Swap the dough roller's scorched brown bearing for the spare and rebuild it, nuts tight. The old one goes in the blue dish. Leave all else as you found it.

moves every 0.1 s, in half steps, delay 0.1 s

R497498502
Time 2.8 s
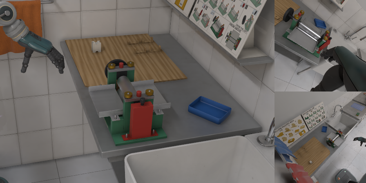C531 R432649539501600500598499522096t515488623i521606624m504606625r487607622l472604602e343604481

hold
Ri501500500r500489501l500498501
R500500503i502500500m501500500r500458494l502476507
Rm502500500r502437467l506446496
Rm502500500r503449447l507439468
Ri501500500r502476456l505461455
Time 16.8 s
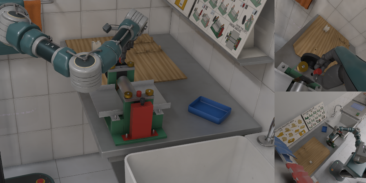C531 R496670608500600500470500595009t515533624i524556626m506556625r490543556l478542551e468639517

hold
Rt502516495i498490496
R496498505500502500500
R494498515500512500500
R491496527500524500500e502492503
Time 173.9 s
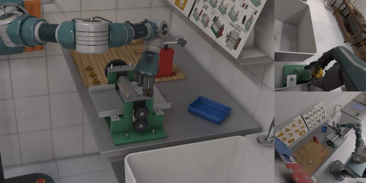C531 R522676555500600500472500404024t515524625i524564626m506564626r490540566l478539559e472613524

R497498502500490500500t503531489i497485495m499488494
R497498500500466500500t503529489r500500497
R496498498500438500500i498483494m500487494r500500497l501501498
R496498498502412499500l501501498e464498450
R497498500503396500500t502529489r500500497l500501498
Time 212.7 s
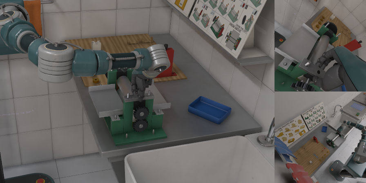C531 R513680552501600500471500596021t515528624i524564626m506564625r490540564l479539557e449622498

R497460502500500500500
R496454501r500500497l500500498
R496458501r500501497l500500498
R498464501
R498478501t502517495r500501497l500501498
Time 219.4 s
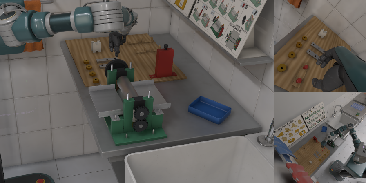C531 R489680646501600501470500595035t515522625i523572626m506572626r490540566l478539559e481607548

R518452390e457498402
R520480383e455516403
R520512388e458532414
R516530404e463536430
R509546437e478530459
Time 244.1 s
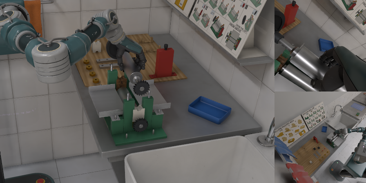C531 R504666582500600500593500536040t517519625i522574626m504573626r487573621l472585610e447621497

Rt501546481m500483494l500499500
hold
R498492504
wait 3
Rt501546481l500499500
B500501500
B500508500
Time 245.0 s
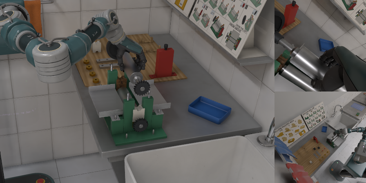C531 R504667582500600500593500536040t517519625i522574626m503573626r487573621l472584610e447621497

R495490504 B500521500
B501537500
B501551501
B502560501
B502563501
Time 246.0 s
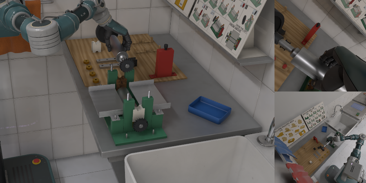C531 R490666624500600500594500535040t516518625i522574626m503573626r487573621l472583610e434621537

hold
Rt500546481m501482493r501493499l500499500
hold
hold
hold
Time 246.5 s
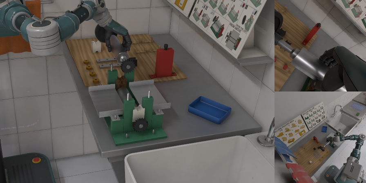C531 R491667624500600500594500535040t514518624i522574626m504573626r488574622l472582610e433621540

hold
hold
hold
Rt504546481i498473491r501491498l500499500
hold
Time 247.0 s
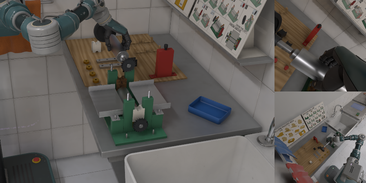C531 R490667625500600500594500535040t514518624i522574626m504573626r488574622l472582610e434621540

R499488511
R502484529
R508476552
R513470579500498500500
R516468599
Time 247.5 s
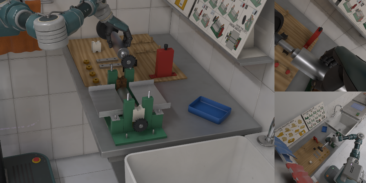C531 R492665632500600500594500535040t515518624i520574626m503573626r488574622l472581610e438619544

R518470608502500499500e573460580
R519482606502500499500e566464585
R519502602503498500500e559478586
R517522601e556490591
R519530602e552498594
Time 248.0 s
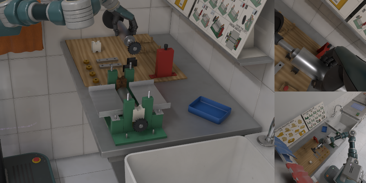C531 R498664659499600501593500537040t515518624i520574626m503573626r488574622l472581610e457610565

R519532602503500498500e546504596
R517530603e540510598
R517530601e535516600
R519528602502498499500e528516598
R520530601e522520600
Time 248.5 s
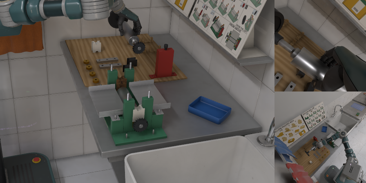C531 R503674686500600502593499537040t515518624i520574626m503573626r488573622l472581610e469611590

R519530602504498499500e516524602
R520530601e510530601
R519528599e503532599
R519528599e497534606
R520528601502500499500e488532608
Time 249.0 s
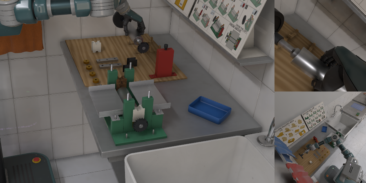C531 R509685712499600504592499538040t515518624i520574626m503573626r488573622l472581610e472618616

R520528601503498498500e481536606
R520528598e473544605
R518524588e467542601
R514514567502500499500
R508504542
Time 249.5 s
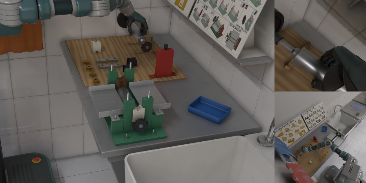C531 R514695737498600505592499539040t515518624i520574626m503573626r488573622l472581610e467628643

hold
hold
hold
R500488497
hold
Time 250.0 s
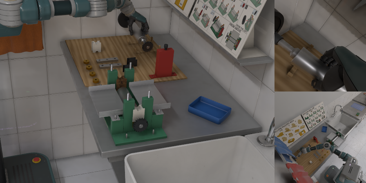C531 R515696741499600506592499539040t515518624i520574626m503573626r488573622l472581610e464631650

hold
R498504497502502499500e498526501
R499518496502504499500e496540501
R498526494e494538505
R498520497e493532511
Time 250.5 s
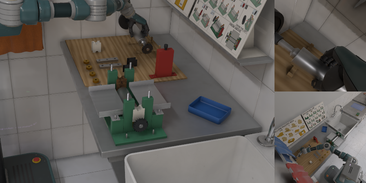C531 R515699740499600507593498538040t515518624i520574626m503573626r488573622l472581610e464635649

R496514498
R496514498
R497512500
R497512500e491528512
R496512498
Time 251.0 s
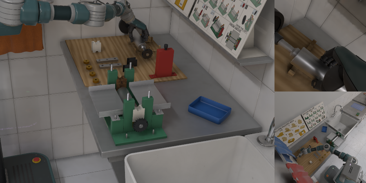C531 R516706740499600507593498538040t515518624i520574626m503573626r488573622l472581610e463641650

R496512498
Rr500493499l500499500
R496494498
hold
hold
hold
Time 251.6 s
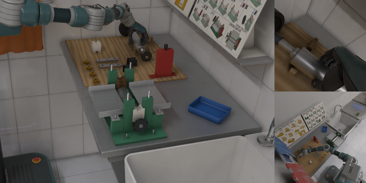C531 R515709740499600507593498538040t515518625i520574626m503573626r487573622l472580610e462646651

hold
R498488497
R498488494
hold
R498488497r500492498l500499500
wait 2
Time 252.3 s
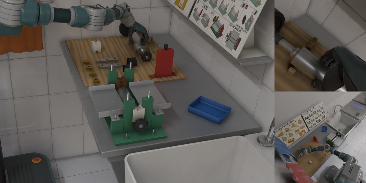C531 R516709740499600507593498538040t515518625i520574626m503573626r487573622l472580610e462645650

R494496499t501532491i501482496m501488496r501495499
Rt500508499i500496499m500497499r500499500
Rt500499500i500501500m500501500r500501500l500501500
Rt500499500i499501500m500502500r500502500l500502500
Rt500499500i500502500m500502500r500502500l500503500
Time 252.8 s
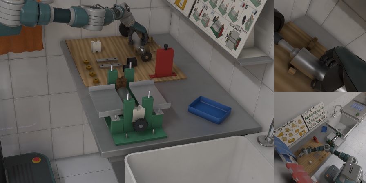C531 R516709740500600507593498538045t516515625i520575626m503574626r487574622l472580610e462646650

Rt500500499i500502500m500502500r500503500l500504500
R499502498t500496499i500506499m500506499r500506500l500507500
Rt499491499i501511499m501510499r500511500l501509499
Rt499490500i501510500m501510500l501507498
Rt500496500i501504500m501506500l500505498
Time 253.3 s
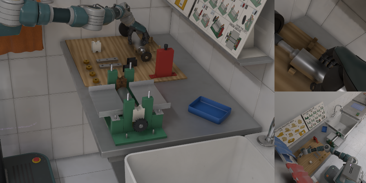C531 R516709740499600507593498538060t515508624i520585625m504583625r487583622l472590609e462645650

Rm500502500l499503499
Rt500502500r501501500l499502499
R496494498l499500500
R497480500t500501500l500498501
R497462500l500499500
R497444500l500501500
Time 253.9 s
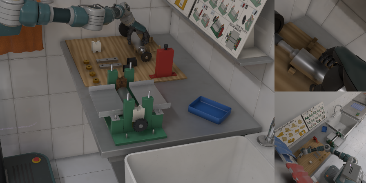C531 R516708740499600507593498538065t515507624i521587625m504587625r488587622l473589609e462645650

R496436498l500500499
R499442498l500501500
R497458500l500499500
R497478500l500500501
hold
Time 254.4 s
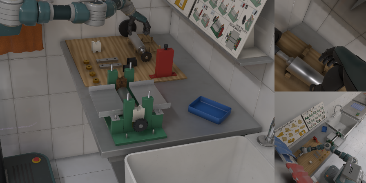C531 R516694740499600507593498538064t515507624i521587625m504587625r488587622l472589609e464639648

hold
hold
hold
R496500501
R497502502
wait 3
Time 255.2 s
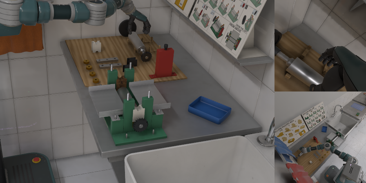C531 R516694740499600507593498538064t515507624i521587625m504587625r488587622l472589609e464638648

R495490481500494500500t500505500i500495500m500496500r500497500l500496500
R491482456500486500500t500511500i500490500m500490500r500491500l500491500
R489478420499476498500t500506500i500497500m500499500r500494500l500494500
R483478394499468498500t501520498i500490500m500495499r500494500l500495500e539488371
R481476375499462498500t500502500i500496500m500496500e530488350
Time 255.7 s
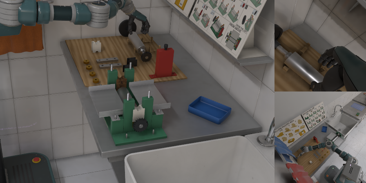C531 R514691732499600506589498546050t515515624i521579625m504580625r488580622l473581609e469638637

R479474369500458500500t500502500i500495500m500495500r500495500l500496500e517486350
R478476368498456501500m500495500
R478476368497456500500t501513498i500493499m500498499
R478476368497456500500t500500501i500499500m500498500
R478476368497456500500t500508499i500496500m500497500
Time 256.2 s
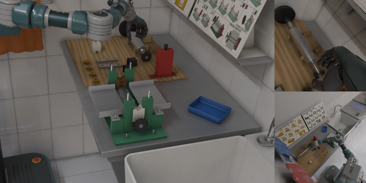C531 R510685699499600505567497574037t516522624i521573625m504575625r488575622l472577609e472634598

R478474368497456500500t499493501i500504501m500500501
R479474369499456498500e453490390
R479476369498456501500i500503500m500501500
R479476369498456501500
R481476368497456500500
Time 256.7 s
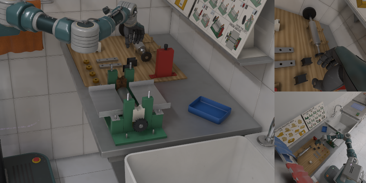C531 R505679665499600503534498594039t515520624i521574626m504574625r488575622l472577609e461632568

R481474368499456498500
R481474368497458500500
R480478366497458500500
R481492368497456500500
R480510374500458500500
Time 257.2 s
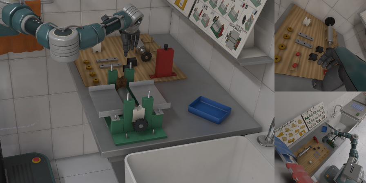C531 R500673631500600501497499600039t515520624i521574625m504574625r488575622l472577609e446632549

R483536397500466500500
R488556423498474501500
R494574459498484501500e494506495
R496578485
R497568500
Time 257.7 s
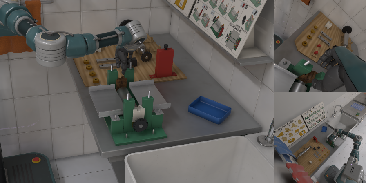C531 R497684607500600501470499596039t515520624i521574625m504574625r488575622l472577609e438633543

R496552501
R498528501
hold
hold
hold
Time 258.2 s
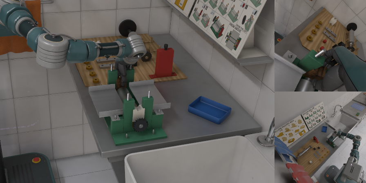C531 R497695607500600501470500595039t515520624i521574625m504574625r488575622l472577609e438635543

hold
hold
R497498502
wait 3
Rt500505500i500495500m500495500r500494500l500496500
R497498502
Rt500505500m500495500r500494500l500496500
Rt500504500i500495500m500495500r500496500l500495500
Rt500501500i500499500m500499500l500495500
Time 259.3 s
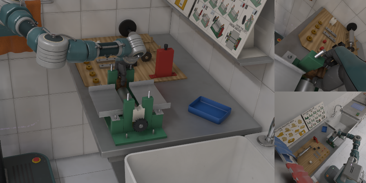C531 R497695607500600501470500595029t515525624i521569625m504569625r488568622l472573609e438635543

Rt501506498i500497499m500499499r500496500l500494500
Rt501512497i500495499m500498499
Rt501515496i500492498m500496499
R497488500
R497470500t501513496i499490497m500494498r500498499l500499500
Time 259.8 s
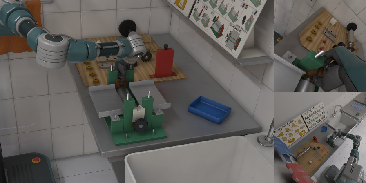C531 R497695607500600501470500595025t515529624i521568625m504569625r488565622l472566609e438635543

R498454501m500493498r500496499
R498446501l500499500
R496444501t501514496i500491498r500497499
R496444501
R498444501
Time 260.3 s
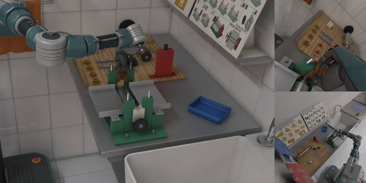C531 R496683607500600501470500595024t515528623i521568625m504568625r488564622l472565609e438633543

R498444501
R497442502
R496444501
R497456502
R497478502
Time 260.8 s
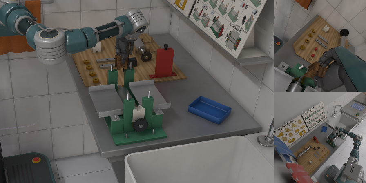C531 R496669607500600501470499595024t515528623i521568625m504568625r488562621l472565609e438631543

hold
hold
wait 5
R497484502
R497470502
R497472502
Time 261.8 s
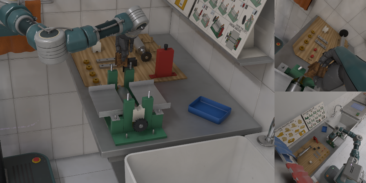C531 R496667607500600501470499595024t515528623i521568625m504568625r488562621l472565609e438630543

hold
hold
hold
B500498500
B500493500
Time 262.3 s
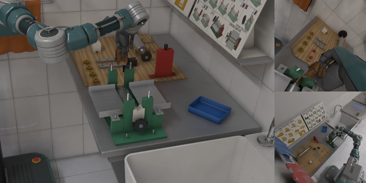C531 R496664607500600501470499595024t515528623i521568625m504568625r488562621l472565609e439630543

B499484500
B498475500
B498467499
B498462499
B498457499
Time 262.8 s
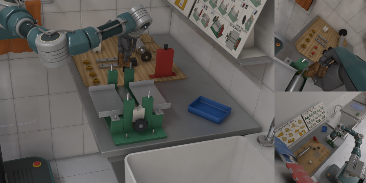C531 R499664596500600501470499595024t515528623i521568625m504568625r488562621l472565609e441630535

B497454500
B497453500
B497453500
B497454499
B498457499
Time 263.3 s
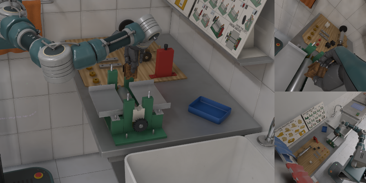C531 R506664573500600501470499595024t515528623i521568625m504568625r488562621l472565609e448630512

B498463499
B498469500
B498476500
B499484500
B500493500
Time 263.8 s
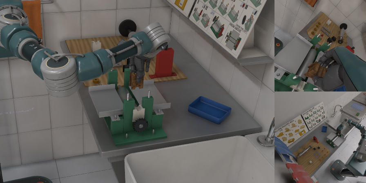C531 R511664557500600501470499596024t515528623i521568625m504568625r488562621l472565609e453630495

hold
hold
Rt500514497r500499500
hold
hold
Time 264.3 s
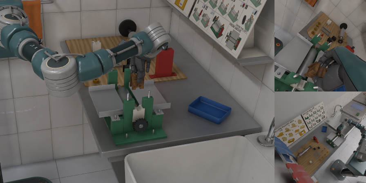C531 R511664557500600501470500596024t515528624i521567625m504568625r488561621l472565609e454630493

hold
hold
hold
R511486507500508500500t501513496m501495498
R524476512500518500500
R540480519500530500500t501512497i500492498
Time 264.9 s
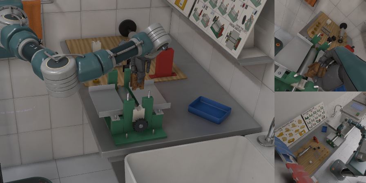C531 R512663557500600501472499596025t515528624i521567625m504568625r488561621l472565609e454630493

R548494526500536500500t501513496
R555510528500540500500t501514496
R555522528499540498500i499491498
R555528525500540497500m500494498
R555530528500540497500
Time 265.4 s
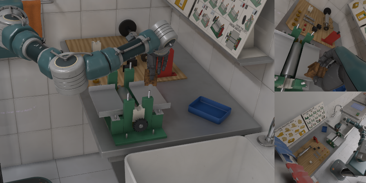C531 R525663562500600501503499600025t515528624i521567625m504568625r488561621l472565609e459630497

R555530528502542499500
R555530528500542500500
R554528527499540498500e523500523
R554530527499540498500
R556528527500540497500
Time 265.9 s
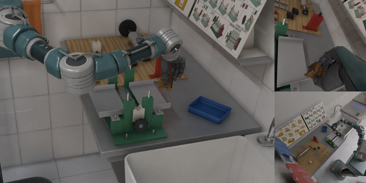C531 R540671569500600501538499593024t515528624i521567625m504568625r488561621l472565609e465632503

R556530527500540497500
R555528528500540497500
R555530528499542498500
R555530528500542500500
R555528528500540500500
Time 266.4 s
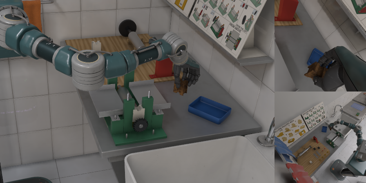C531 R555679576501600501568499573024t515528624i521567625m504568625r488561621l472565609e471634511

R555530525499540498500e533500553
R556528527500542497500
R556528527500542497500
R555530528499540498500
R556530527499540498500
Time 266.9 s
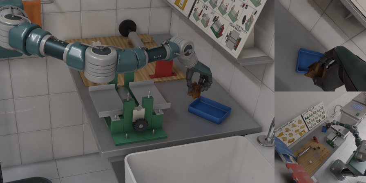C531 R571686582501600501590499544024t515528624i521567625m504568625r488561621l472565609e479635524

R554528527499540498500
R546524523499536498500
R535520519499528498500
R520512510499516498500t502514496
hold
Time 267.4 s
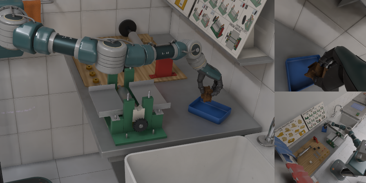C531 R584693588501600501599499514024t515528624i521567625m504568625r488561621l472565609e486637544

R497498500499502498500
hold
hold
hold
hold
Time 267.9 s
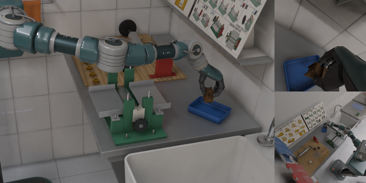C531 R585694588501600500599499511024t515528624i521567625m504568625r488561621l472565609e486637546

R496496501
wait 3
R497514500503500500500
R500532497504500502500
R500542497
R499536498
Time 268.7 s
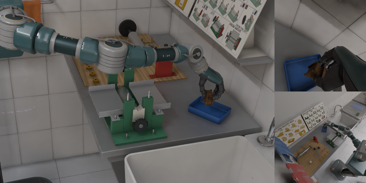C531 R586698588500600502599499511024t515528624i521567625m504568625r488561621l472565609e486639547

R496532501
R494530499
R496530501
R496526501
R494518502
